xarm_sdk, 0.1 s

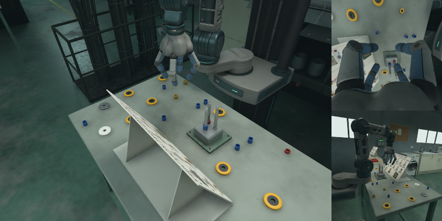R 469 45 1071, 0 1 -100, -65 76 1, 67, tips 0 -43 157, 44 0 157, 0 43 157, -43 0 157. Base. Camera 894 598 1503, -41 -64 -65, -80 59 -6
arm.set_servo_cartesian([469.3, 44.8, 1071.2, 179.7, 0.4, -139.8])
arm.set_gripper_position(356)
arm.move_thumb(0.0, -43.1, 157.2)
arm.move_index(43.6, 0.0, 157.0)
arm.move_middle(0.0, 43.1, 157.2)
arm.move_ring(-43.3, 0.0, 157.1)
base.move(0.0, 0.0, 0.0)

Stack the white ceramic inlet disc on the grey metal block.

arm.set_servo_cartesian([498.9, 2.0, 1057.3, 180.2, 0.4, -147.4])
arm.set_gripper_position(357)
arm.move_thumb(0.0, -43.0, 157.1)
arm.move_index(43.7, 0.0, 156.9)
arm.move_middle(0.0, 43.2, 157.1)
arm.move_ring(-43.4, 0.0, 157.1)
base.move(0.1, 0.0, 0.0)
